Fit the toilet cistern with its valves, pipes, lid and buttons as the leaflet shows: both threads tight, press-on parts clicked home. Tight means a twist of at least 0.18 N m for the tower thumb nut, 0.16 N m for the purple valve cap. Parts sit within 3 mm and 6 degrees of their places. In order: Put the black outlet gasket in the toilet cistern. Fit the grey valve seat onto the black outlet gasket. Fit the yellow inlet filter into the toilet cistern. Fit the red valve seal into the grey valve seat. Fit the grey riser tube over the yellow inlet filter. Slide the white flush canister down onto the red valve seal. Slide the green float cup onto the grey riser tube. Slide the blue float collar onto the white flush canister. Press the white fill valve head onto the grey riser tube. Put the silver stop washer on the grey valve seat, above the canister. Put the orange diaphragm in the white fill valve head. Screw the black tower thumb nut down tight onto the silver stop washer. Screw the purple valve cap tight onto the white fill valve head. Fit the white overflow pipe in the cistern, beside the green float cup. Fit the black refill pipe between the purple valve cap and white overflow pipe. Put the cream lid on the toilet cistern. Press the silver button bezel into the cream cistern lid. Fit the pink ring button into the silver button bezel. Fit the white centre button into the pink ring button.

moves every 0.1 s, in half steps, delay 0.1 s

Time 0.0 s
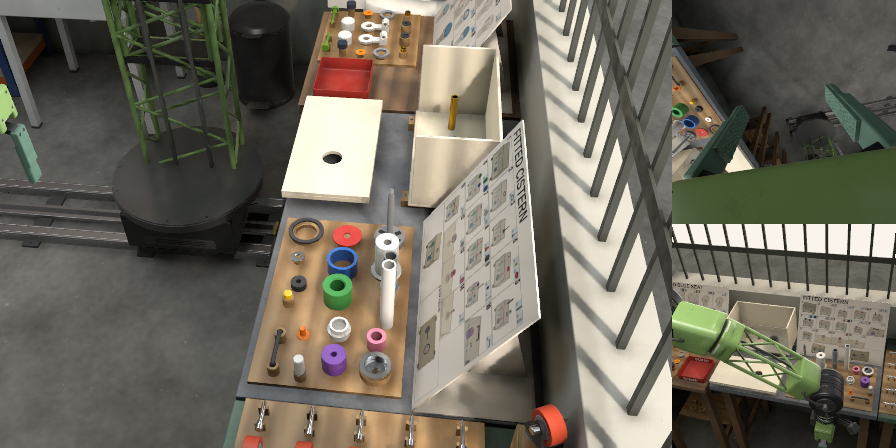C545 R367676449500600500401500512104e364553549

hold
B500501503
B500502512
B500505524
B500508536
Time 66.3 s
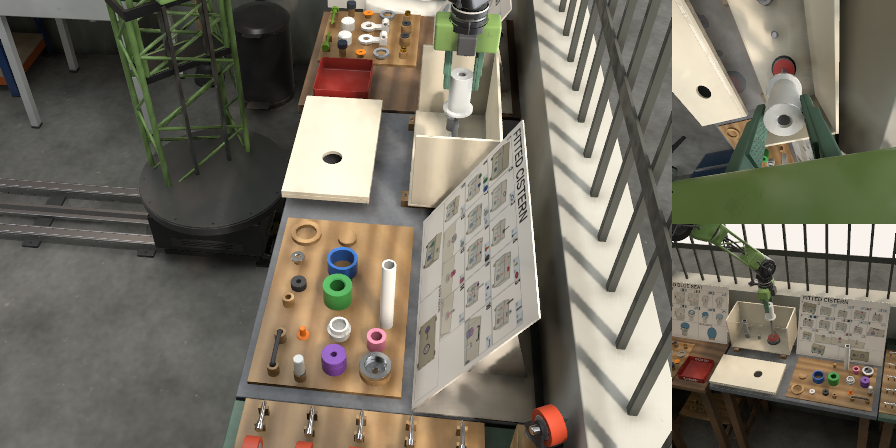C545 R548699532500600500599500488040e490553589

R499524498
R500518500
R498518501
R500522500
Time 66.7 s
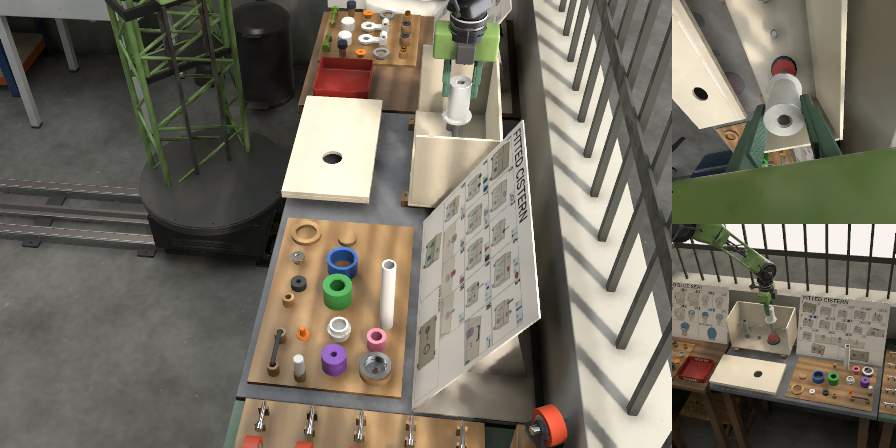C545 R548703532500600500599500488040e491556587

R500526500
R500526500
R500516500
hold
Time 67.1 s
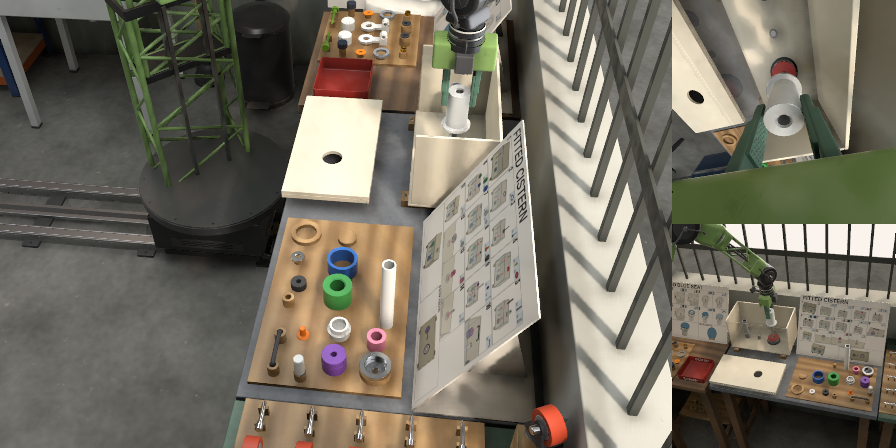C545 R548708532500600500599500488040e493559586

hold
hold
R500522500
R500542500
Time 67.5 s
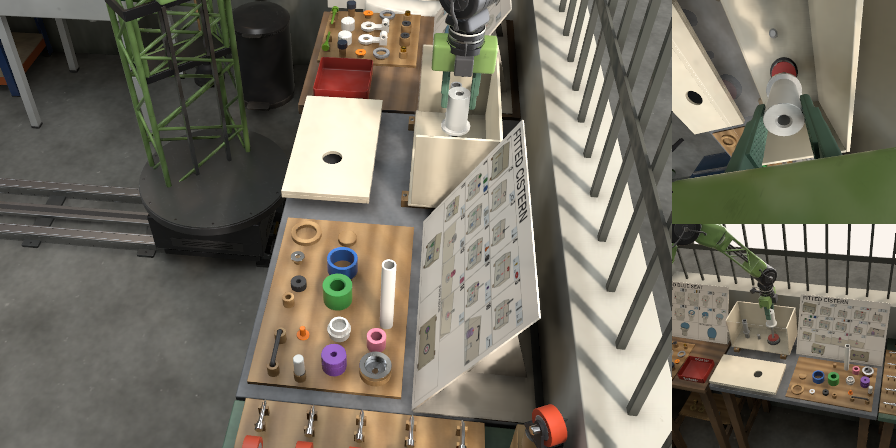C545 R548709532500600500599500488040e493559585

R500558500
R500558500
R500558500
R500556500
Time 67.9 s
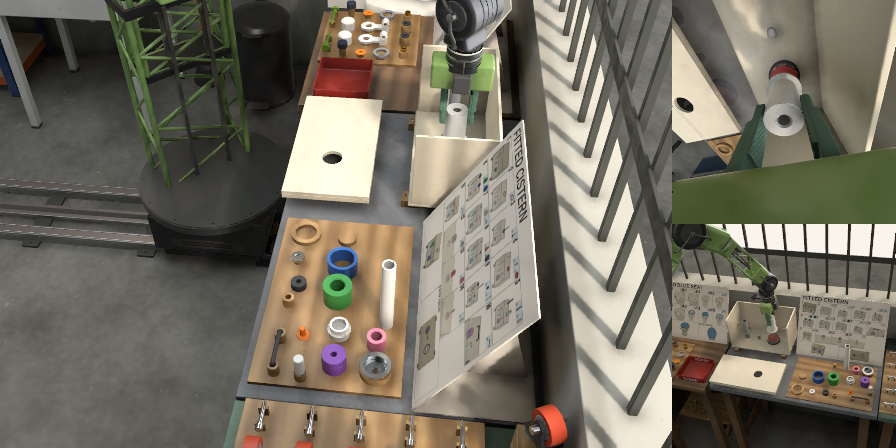C545 R548720532500600500599500488040e497566582

R500544500
R500532500
R500524500
R500518500
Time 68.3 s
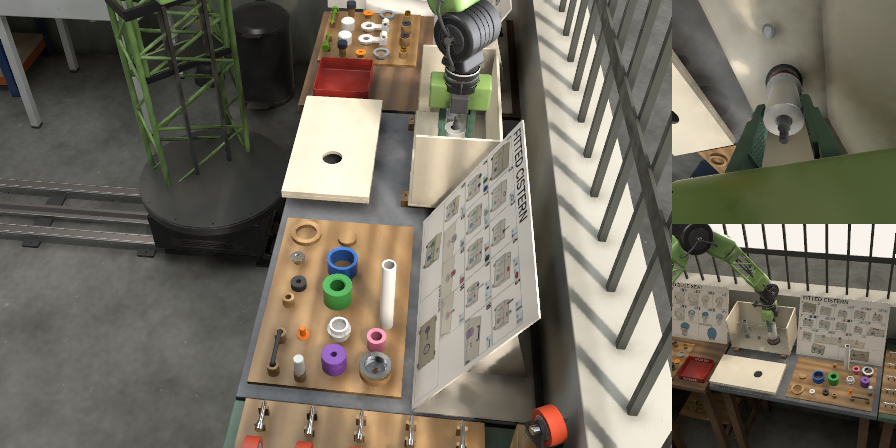C545 R548730532500600500599500488040e500573579

R500516500
R500518500
hold
hold
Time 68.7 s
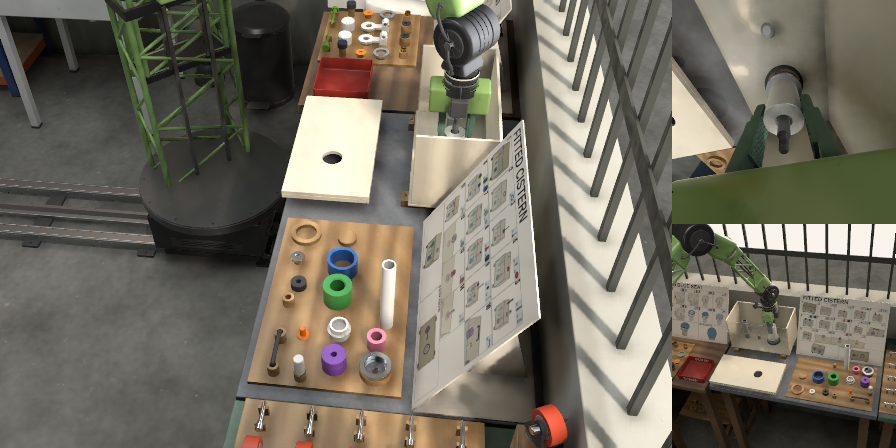C545 R548732532500600500599500488040e500574578

R500510500
R500502500500500500511
R500500500
hold
hold
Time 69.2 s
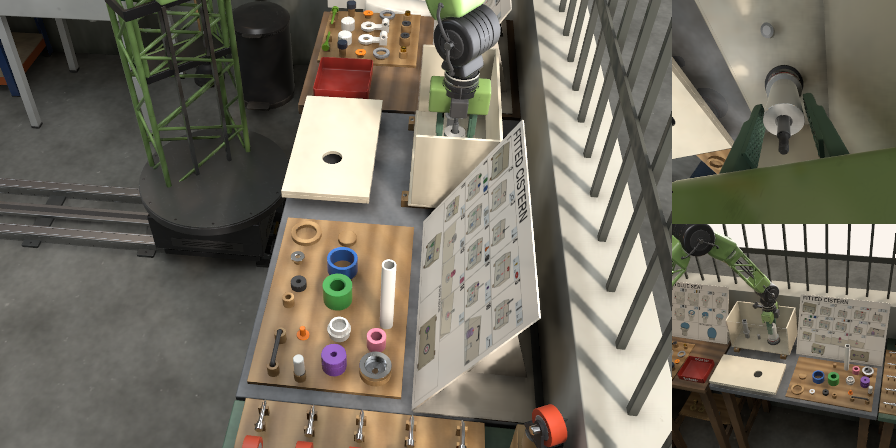C545 R548732532500600500599500488051e500574578

R500494500
R500476500
R500454500
R500434500
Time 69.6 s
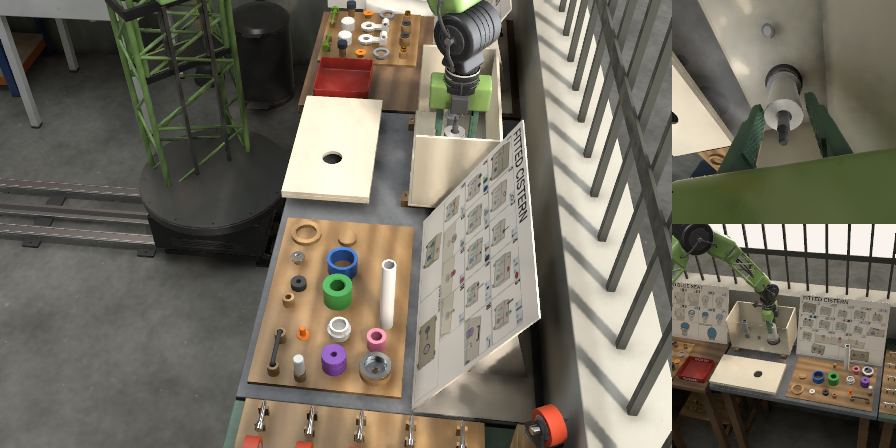C545 R548728532500600500599500488051e500572579

R500424500
R497412499
R495406494500500500514
R485416481
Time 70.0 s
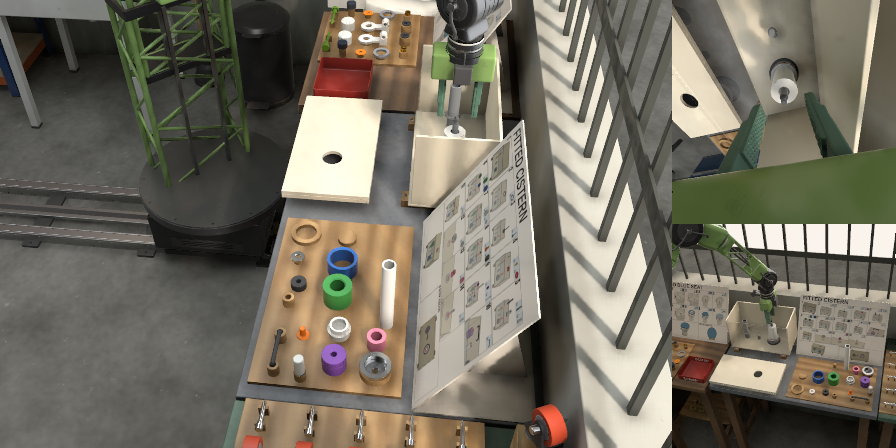C545 R548711532500600499599500488052e494562584

R474438464
R460466442
R449486425
R440508416
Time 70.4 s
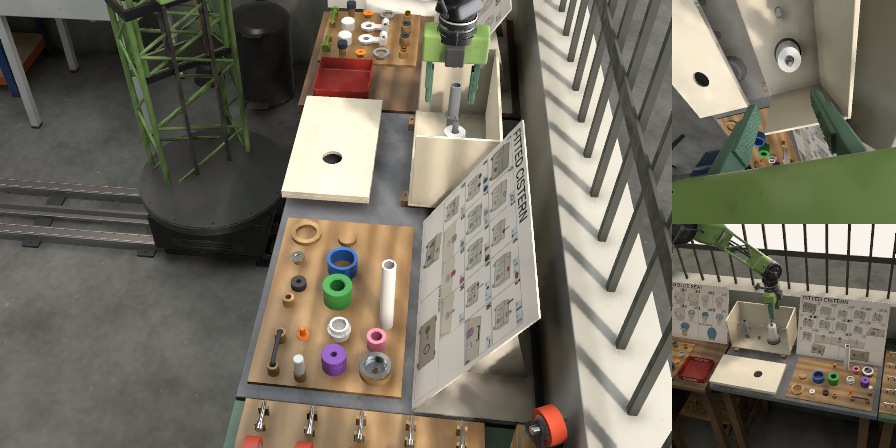C545 R541699522500600499599500488065e486554584

R439520414
R442530415
R442532415
R440532416
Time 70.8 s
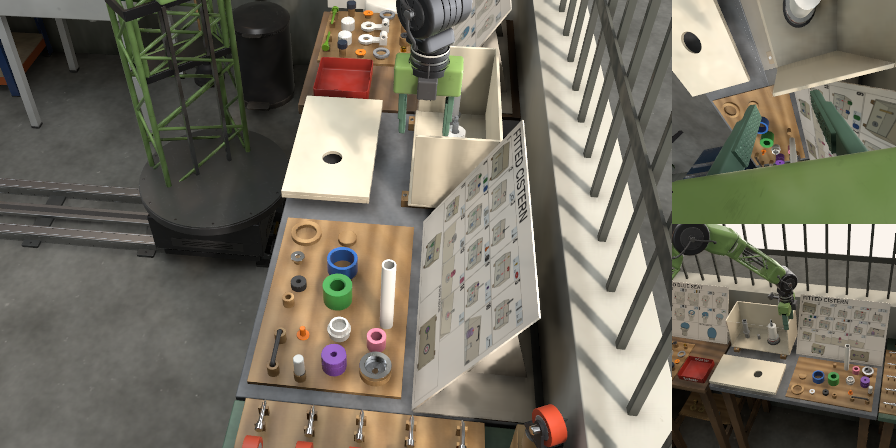C545 R528704504500600500599500488065e479559572

R441532418
R441532418
R440532416
R440532416
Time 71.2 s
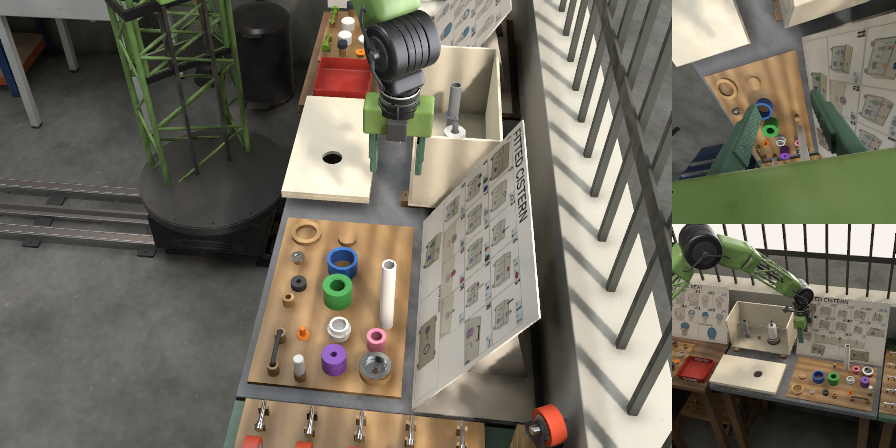C545 R515711486500600500599500488065e471568560

R441534418
R443534417
R443538417500500500500
R446548422
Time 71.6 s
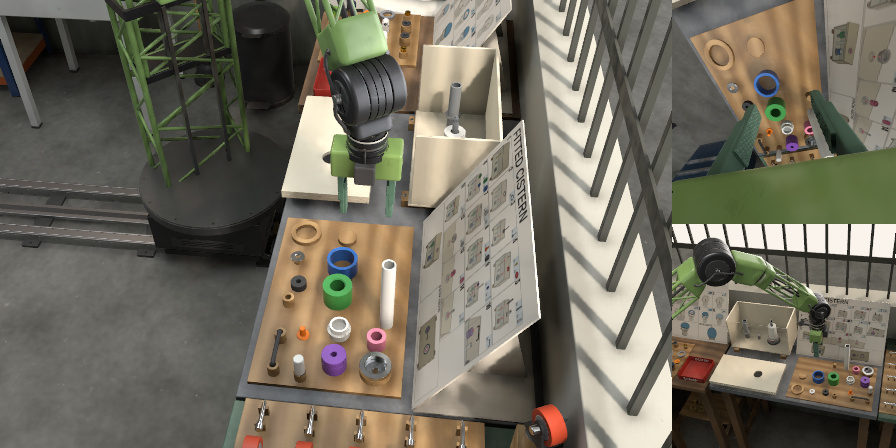C545 R502718467500600500599500488065e463578548

R450558431
R460564446
R473566462
R486558478
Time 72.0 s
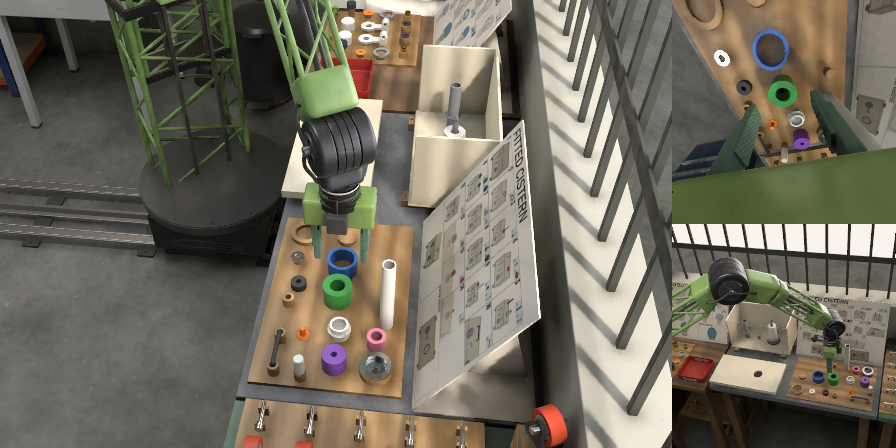C545 R492731454500600501599500488065e457592537

R495544491
R499522498
hold
hold
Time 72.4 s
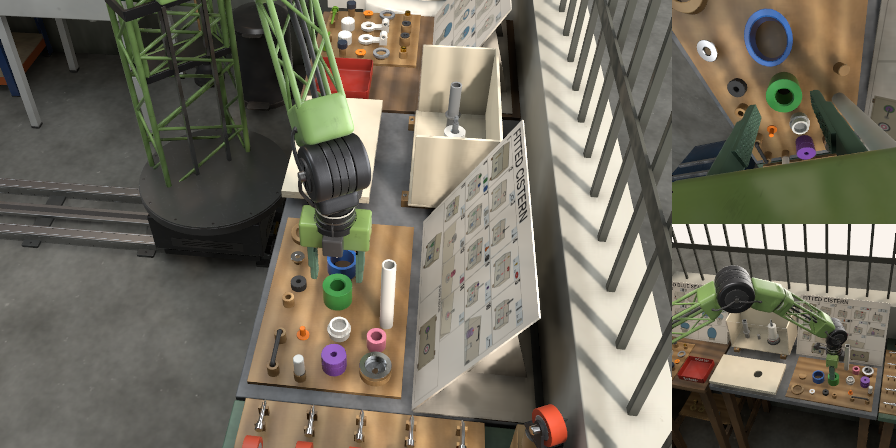C545 R491739452500600500599500488065e457600533

hold
hold
R500516500
R500534500
R500544500
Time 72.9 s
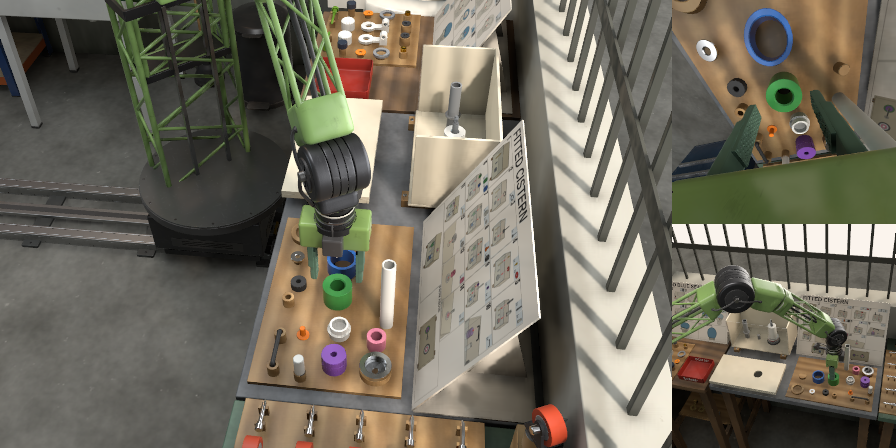C545 R491739452500600500599500488065e457601533

R500542500
R500534500
R500526500
R500512500
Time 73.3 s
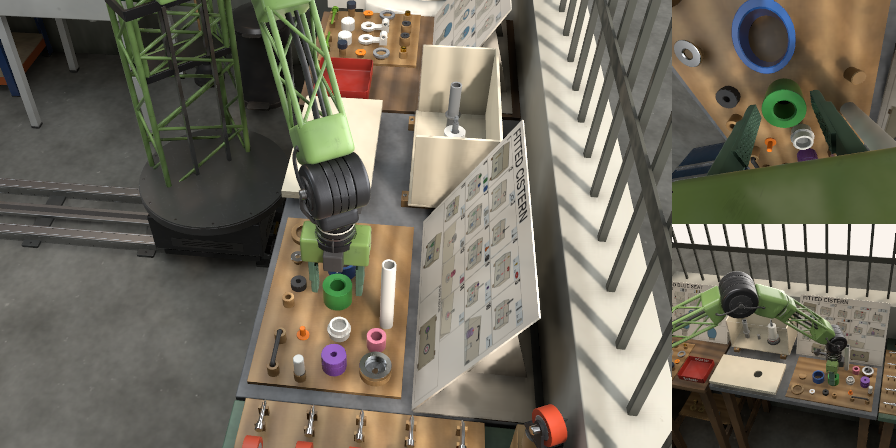C545 R491748452500600500599500488065e458607531

hold
R500502500
R499500503500500500475
hold
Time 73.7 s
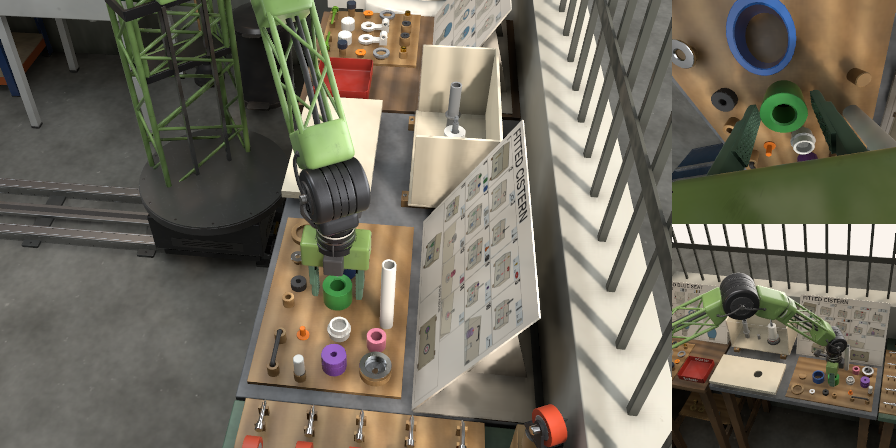C545 R491750452500600500599500488065e458608530

R500500500
hold
hold
hold
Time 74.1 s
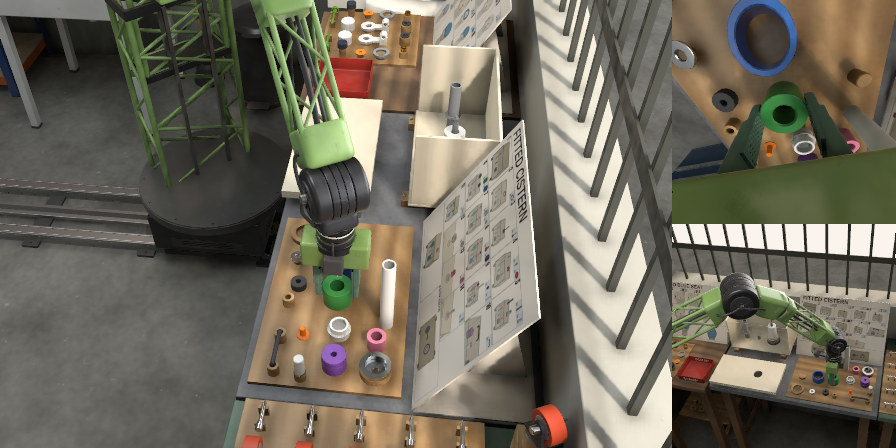C545 R491750452500600500599500488051e458608530

hold
hold
R500476500
R500446500
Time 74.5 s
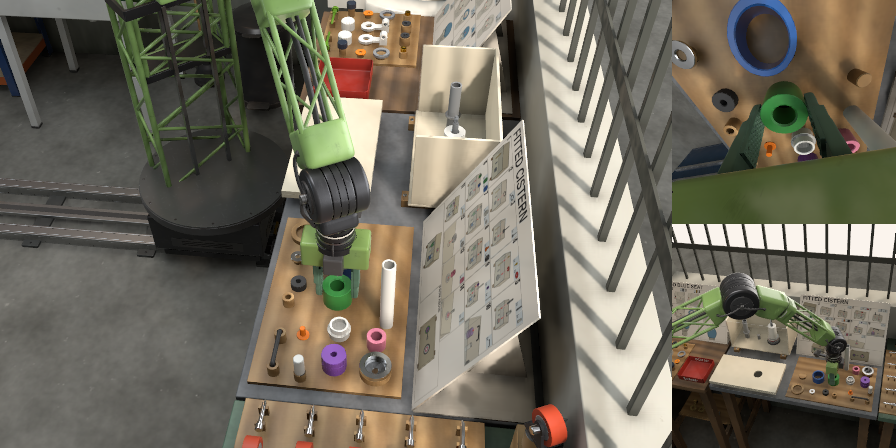C545 R491750452500600500599500488050e458608530

R500418500
R500404500
R500398500
R501394502
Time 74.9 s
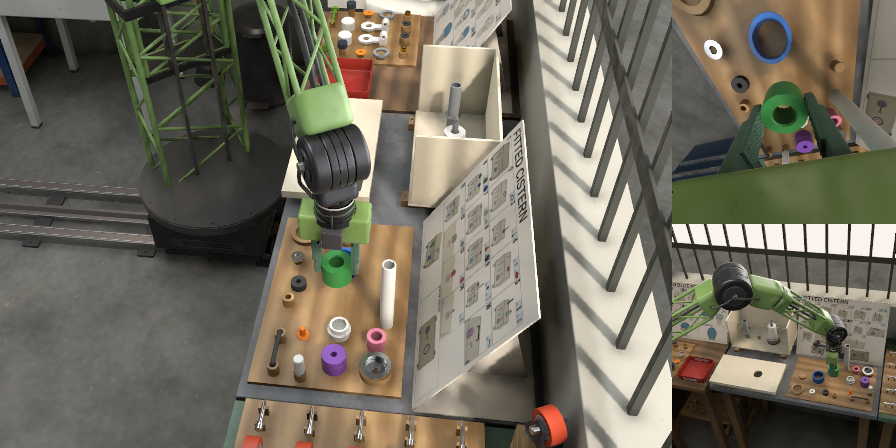C545 R491731452500600500599500488050e456597534

R504396507
R508402516
R520416537
R531432558
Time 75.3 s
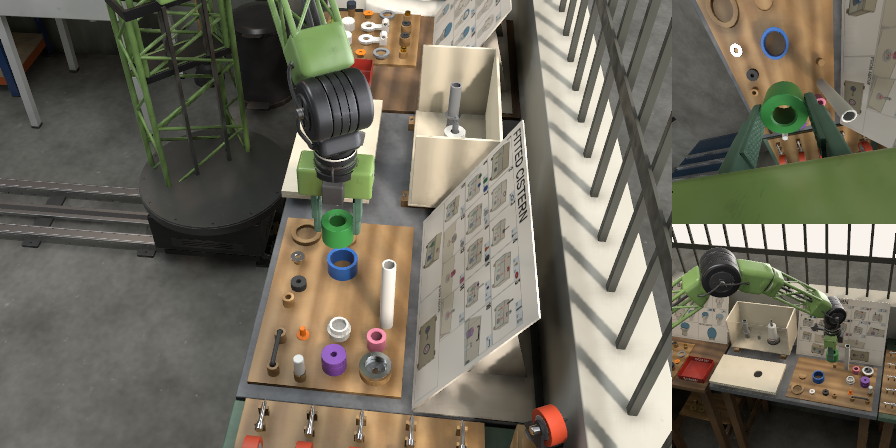C545 R492710455500600500599500488050e454582541

R540450576
R546468587
R550486591
R549492594
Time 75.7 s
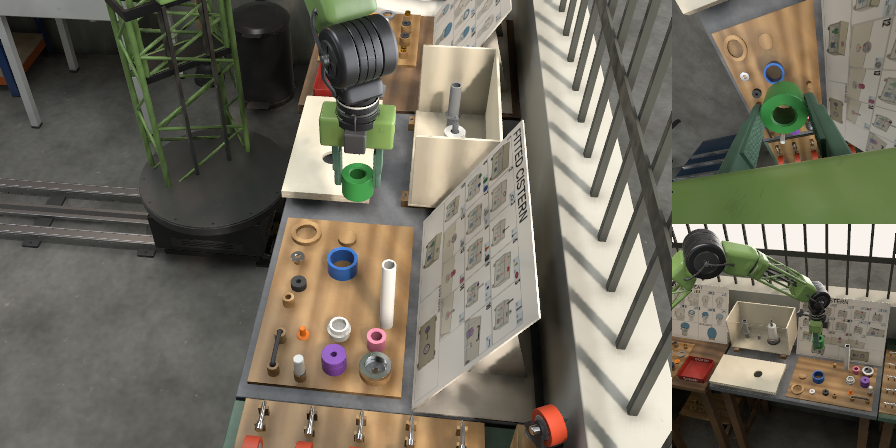C545 R501700472500600499599500488050e458568552

R549496594
R550498596
R549498594
R549496594
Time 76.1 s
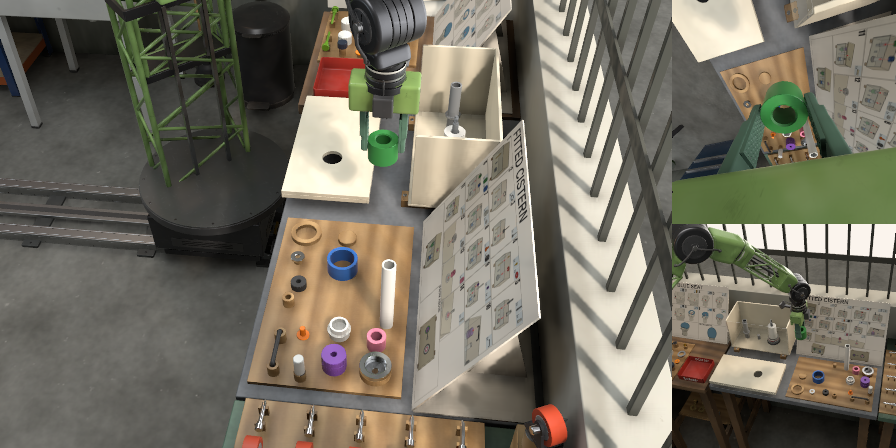C545 R512700492500600500599500488050e466559564

R549496594
R549498594
R549498594
R549496594
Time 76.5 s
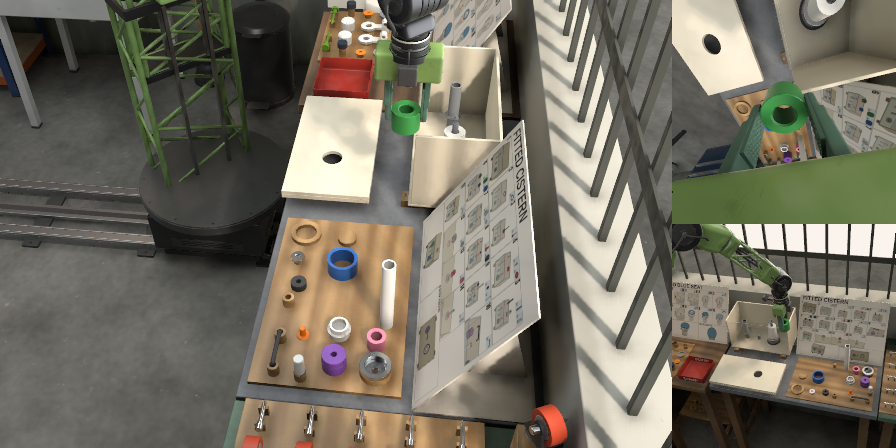C545 R523699513500600500599500488050e474553575

R550498596
R550498596
R549498594
R549498594
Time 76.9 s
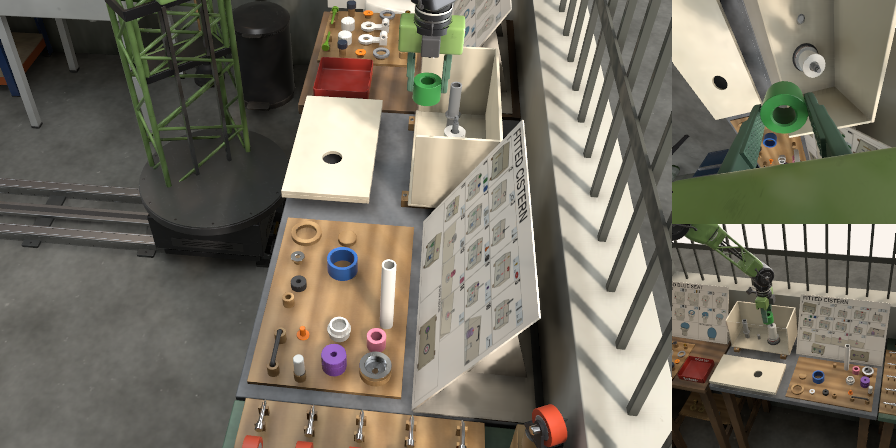C545 R534698533500600500599500488050e481548587

R549500594
R549502594
R548512592
R546526587
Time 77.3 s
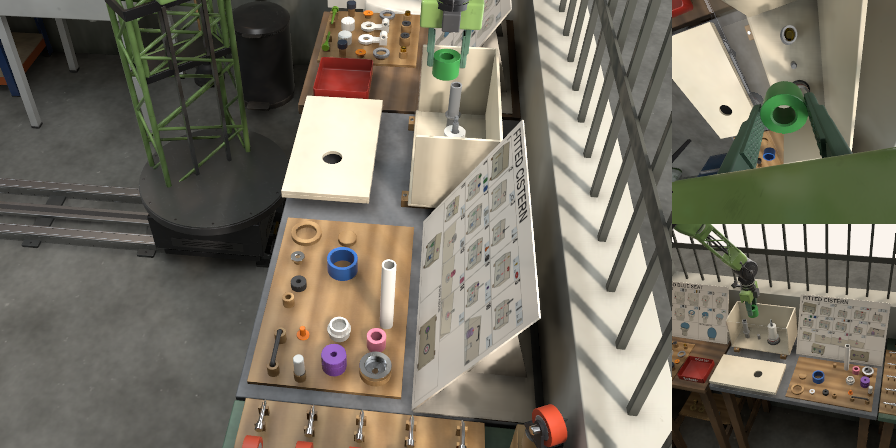C545 R545699554500600500599500488050e489545599

R536544569
R527554547
R514552527
R507542512
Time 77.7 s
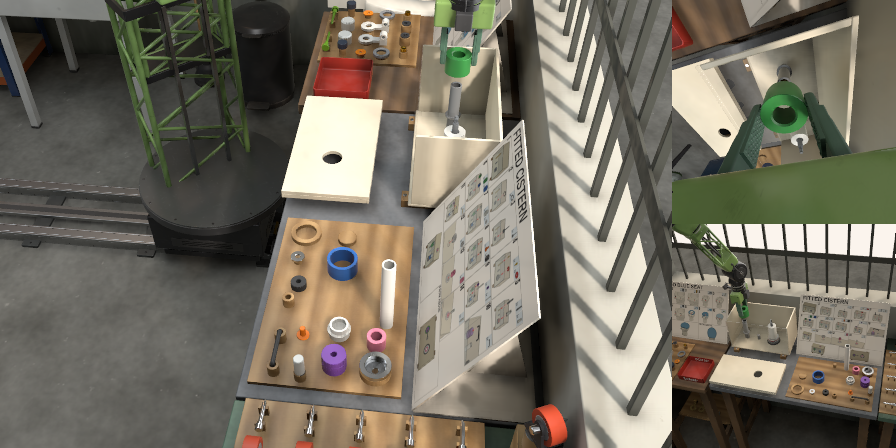C545 R552708567500600500599500488050e499549605

R502522504
hold
hold
hold
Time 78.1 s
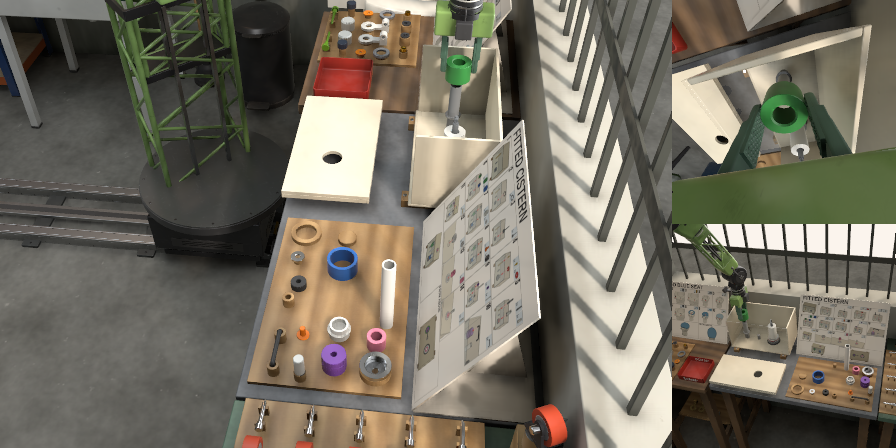C545 R553713568500600500599500488050e502552605

R499512498
R500524500
R500526500
R500518500
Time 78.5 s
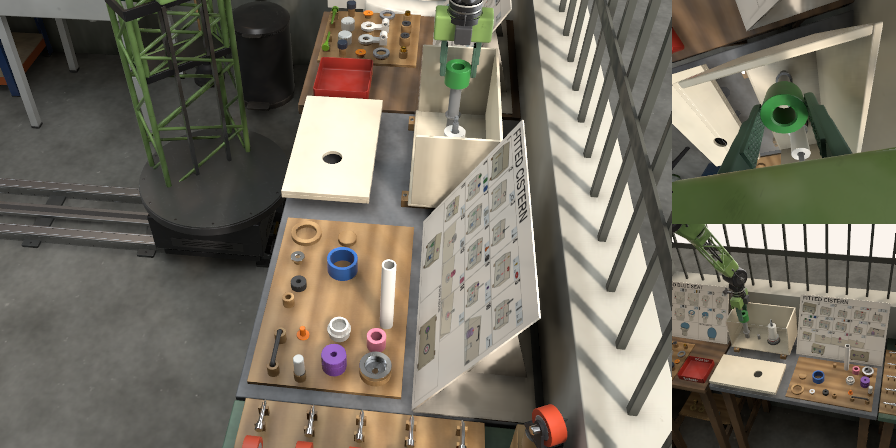C545 R552716568500600500599500488050e503554604

R500518500
R500520500
R500514500
hold
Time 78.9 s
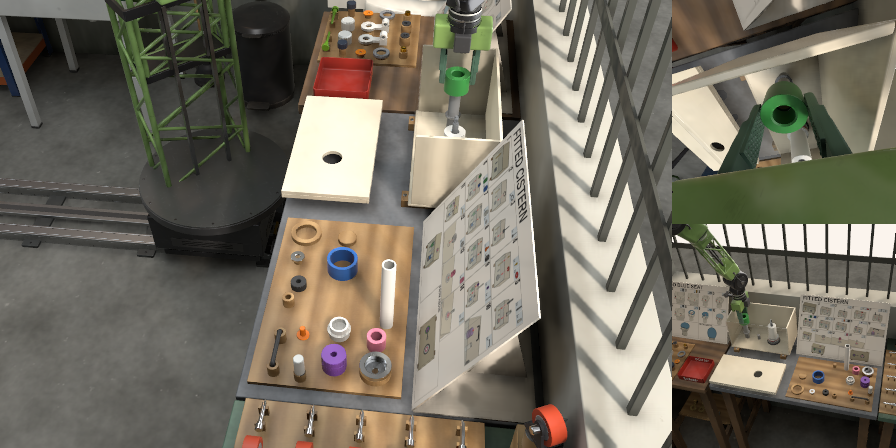C545 R552720568500600500599500488050e505557602

hold
hold
R500526500
R500552500
R502562499
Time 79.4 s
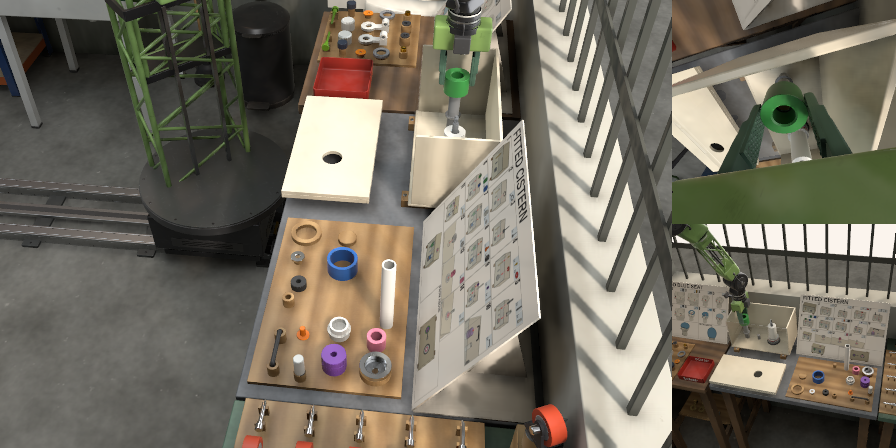C545 R552722568500600500599500488050e506558601

R500554500
R500540500
R500530500
R500514500
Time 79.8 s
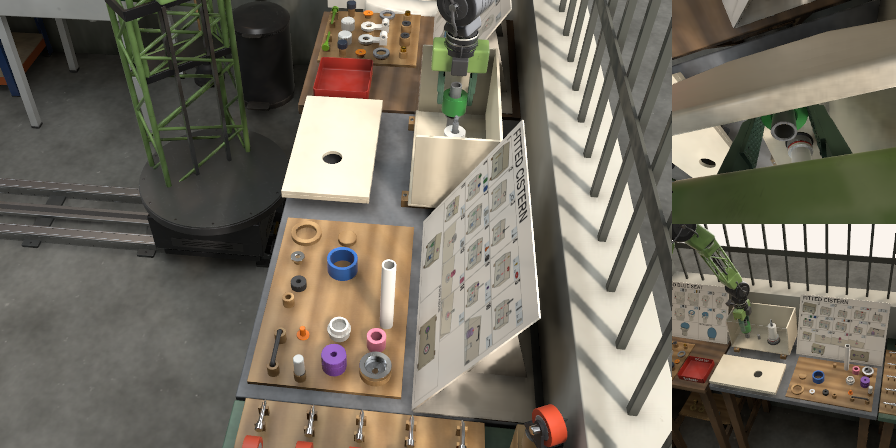C545 R552734568500600500599500488050e511567598

hold
hold
R500500500500500500511
hold
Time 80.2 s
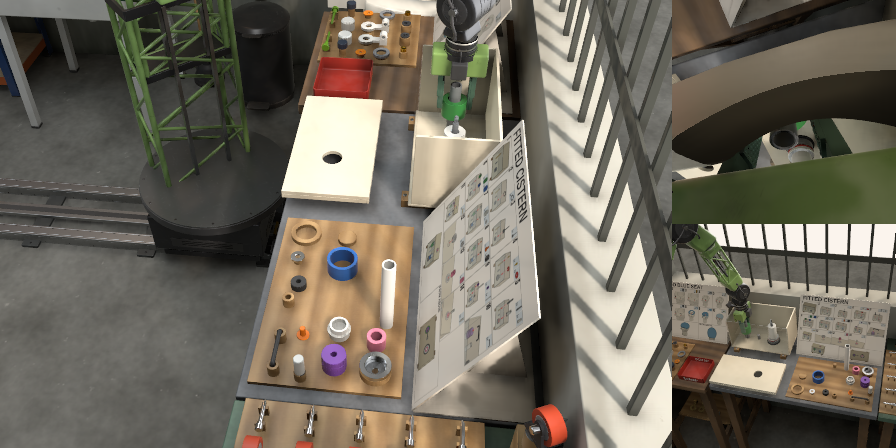C545 R552735568500600500599500488050e511568597

hold
hold
R500496500
R500476500
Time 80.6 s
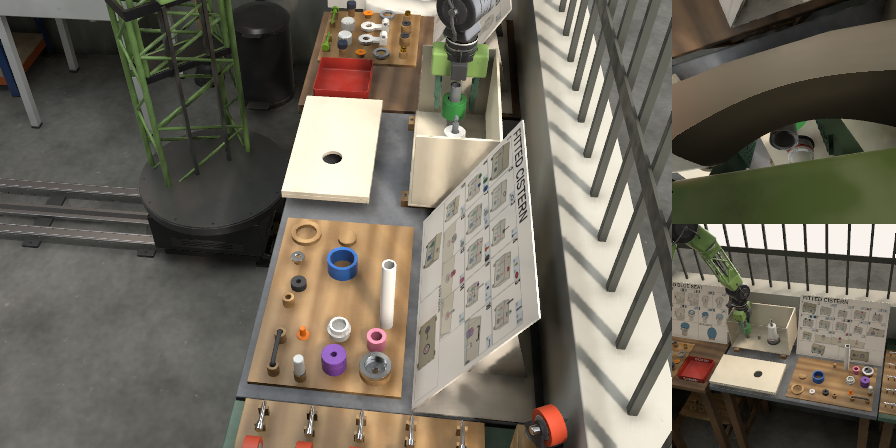C545 R552735568500600500599500488061e511568597

R500450500
R500426500
R497414499
R496404493
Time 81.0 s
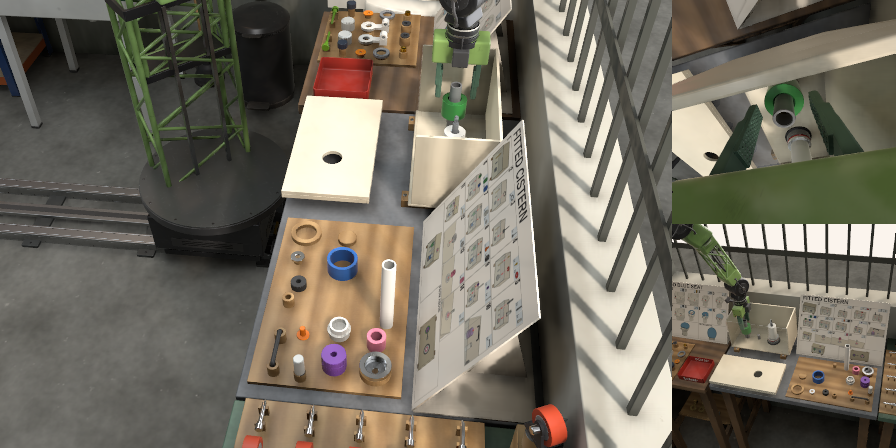C545 R552726568500600500599500488061e507561600

R489402483500502500508
R477418460500504500500
R463438438500504500500
R453462419500506500500
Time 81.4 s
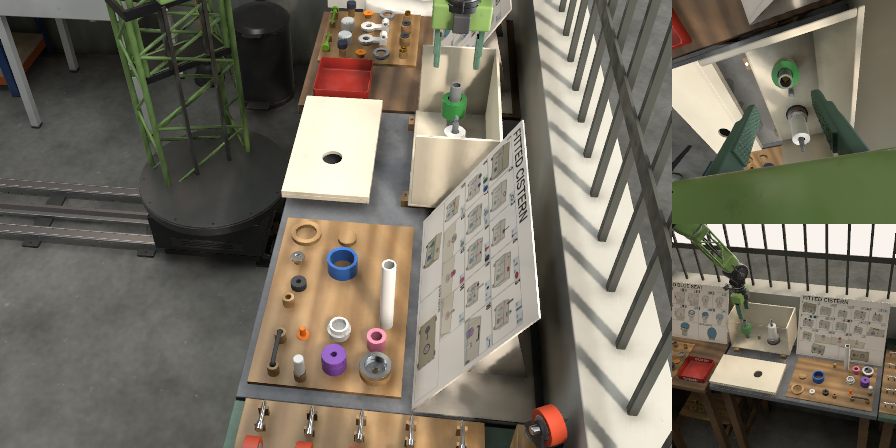C545 R550706564500600500599500487069e497548604

R446478411500506500500
R444490405500506500500
R443500404500506500500
R444504405501508502500
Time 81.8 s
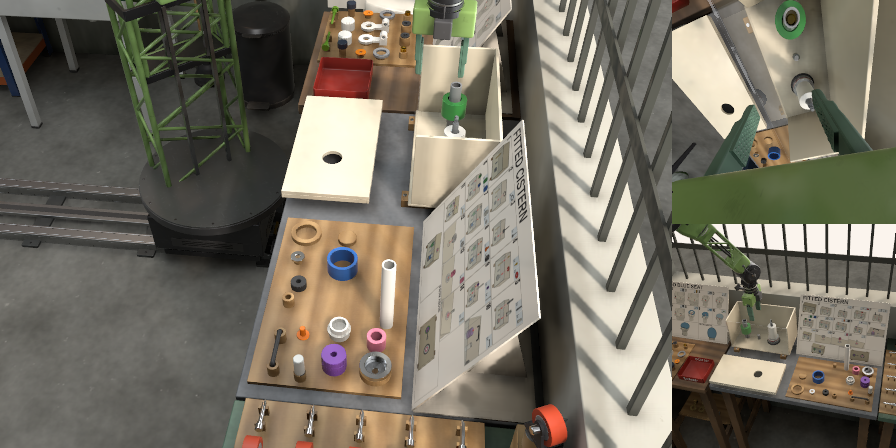C545 R538700545501600500598499482069e486546594

R444504405500508500500
R444504405500508500500
R443504404498508501500
R443506404498506501500
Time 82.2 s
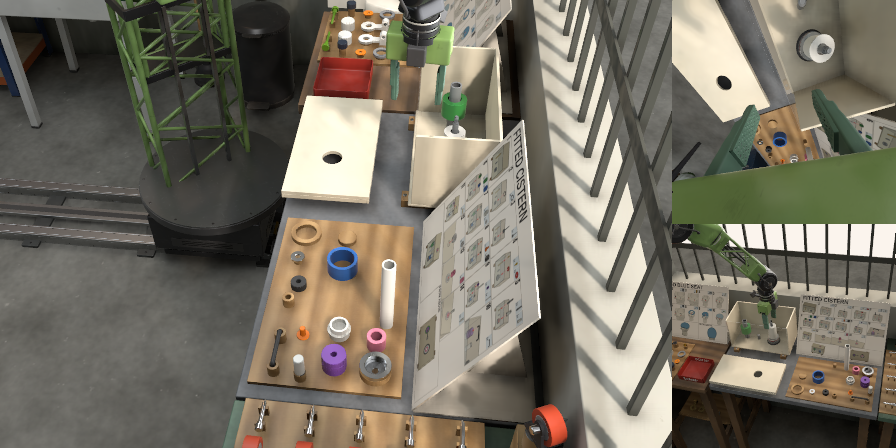C545 R526700524500600501597500477069e477549582

R444504405500506500500
R444504405500508500500
R444506405498508501500
R444506405498508501500
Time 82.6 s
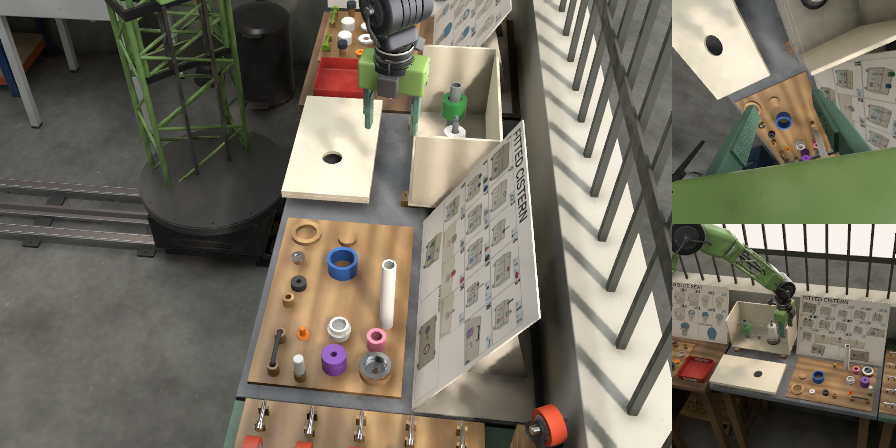C545 R513702503500600501596500472069e469555570

R444510405500508500500
R446520406499506498500
R447530413497506499500
R456550424498506501500
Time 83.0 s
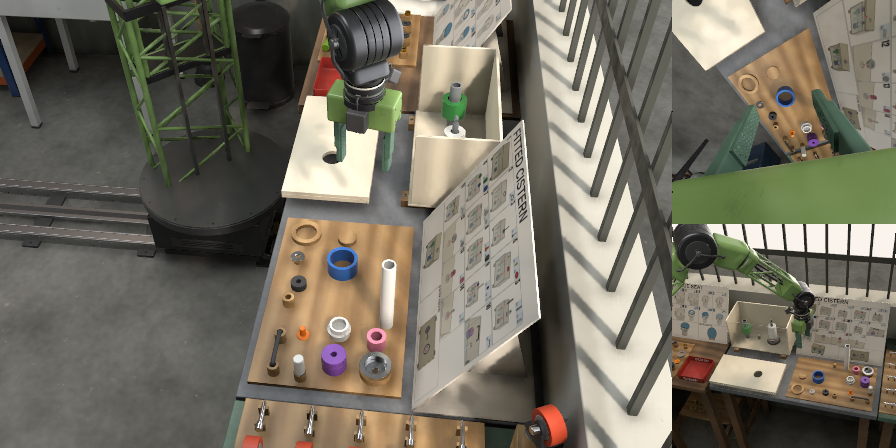C545 R501704483500600501594500466069e461562558

R464570440500504500500
R478590462500504500500
R489600483
R498600496
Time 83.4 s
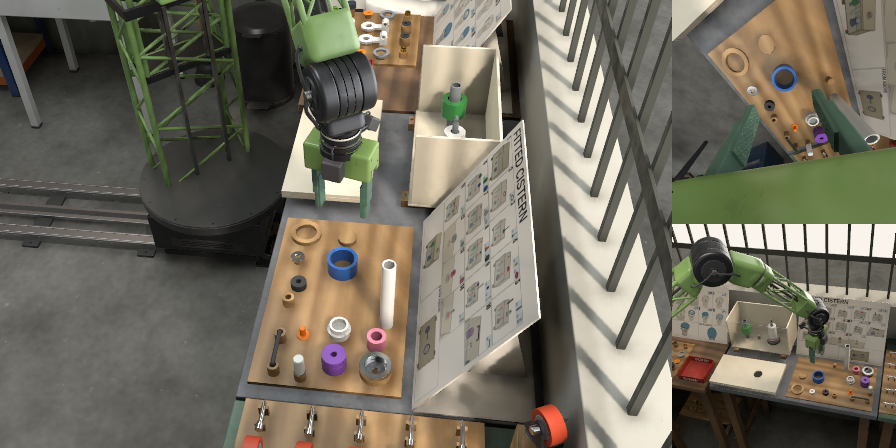C545 R493718470500600501593500463069e457576546

R500588500
R500568500
R503548501
R501524502
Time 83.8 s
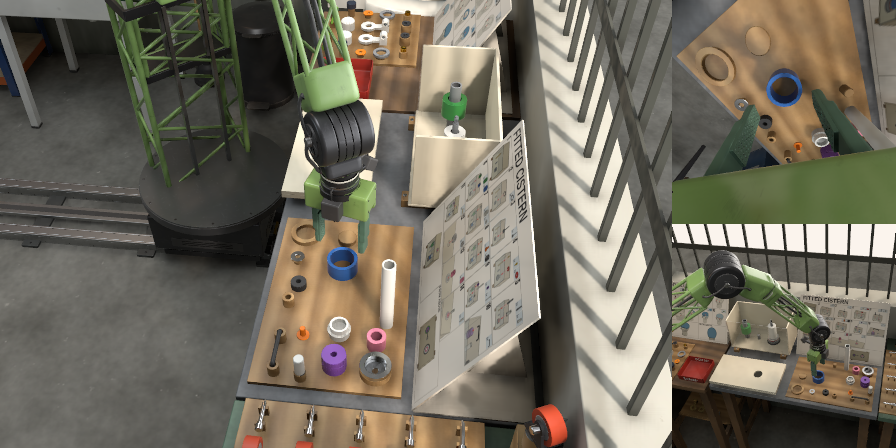C545 R492737469500600500593500462069e460589540

R500506500
hold
hold
R501518502
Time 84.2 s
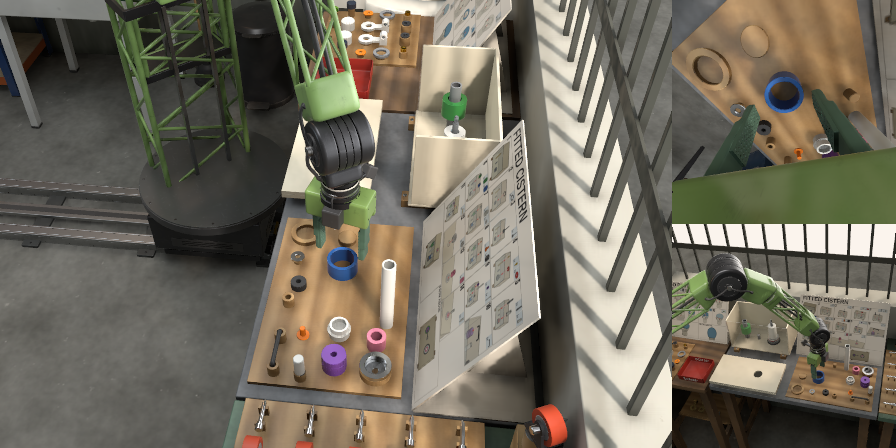C545 R493740469500600500593500462069e460591539

R501536502
R500540500
R500530500
R500516500
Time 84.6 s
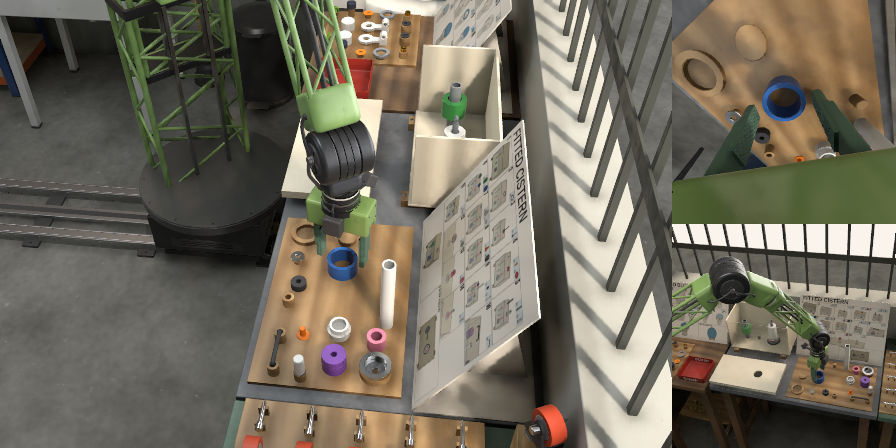C545 R493746469500600500593500462069e461595537

hold
hold
R500498500500500500475
hold
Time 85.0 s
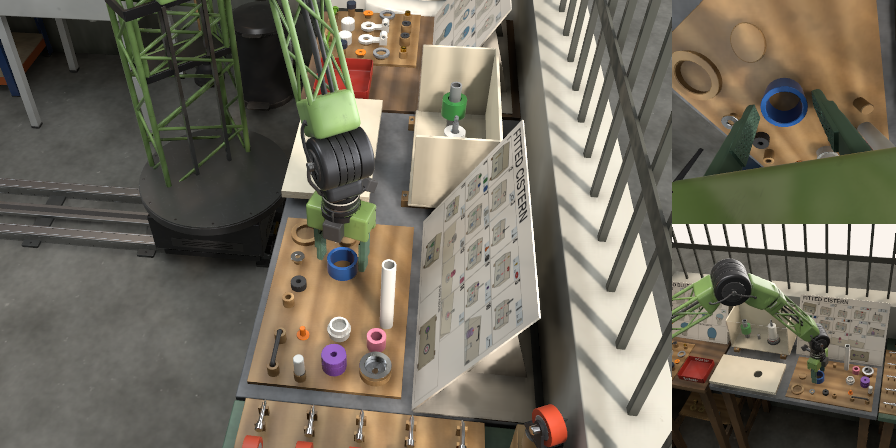C545 R493748469500600500593500462069e461597537

hold
hold
hold
hold
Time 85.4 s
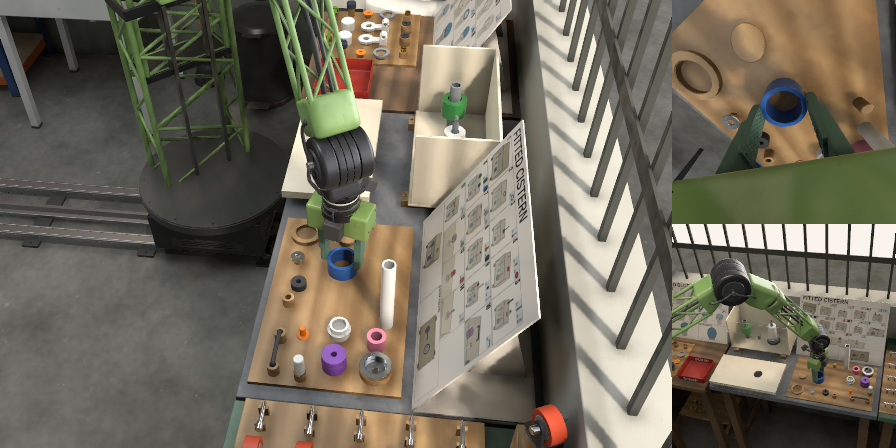C545 R493748469500600500593500462053e461597537

hold
hold
R500474500
R500446500
R500416500
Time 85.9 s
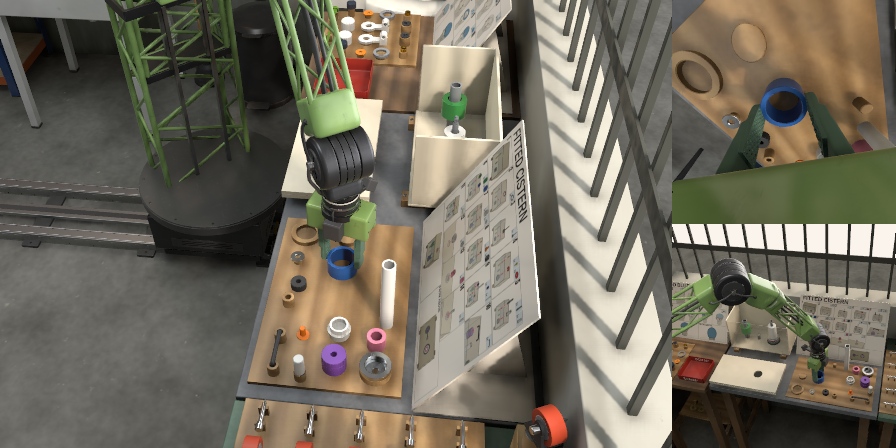C545 R493747469500600500593500462053e461595537

R500404500
R500394500
R499392503
R502394504
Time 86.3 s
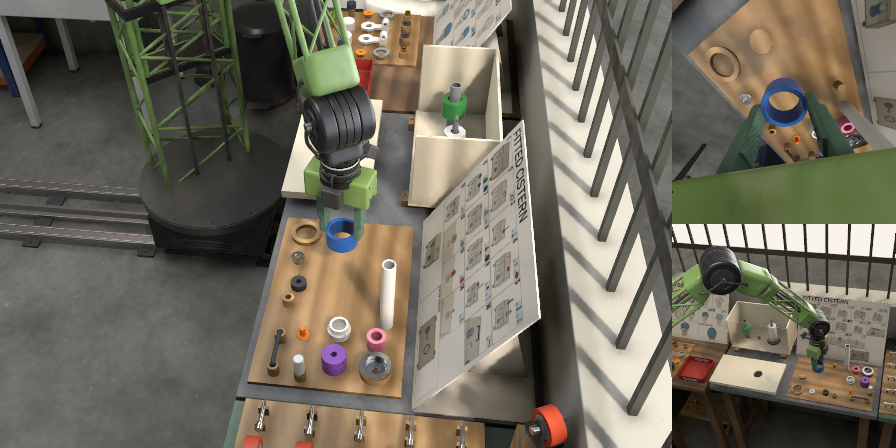C545 R493726469500600500593500462053e458581543

R506398508
R521410523
R537426540
R551448559
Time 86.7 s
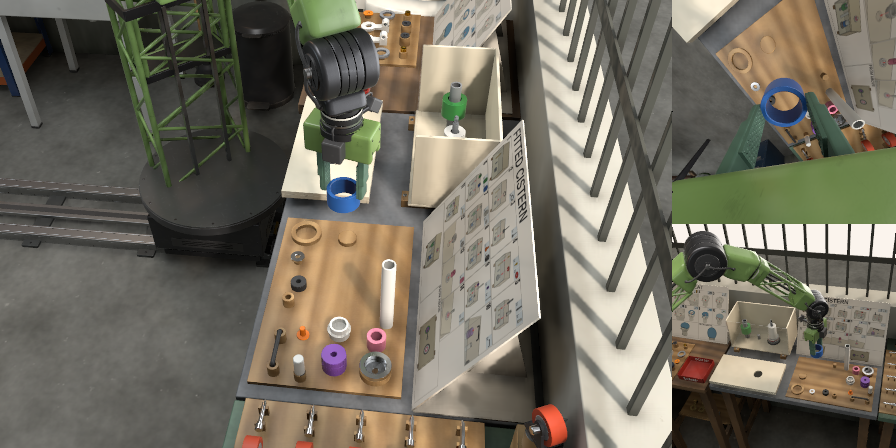C545 R495704472500600500593500462053e456567552

R563466573
R571484580
R572496582
R570502581
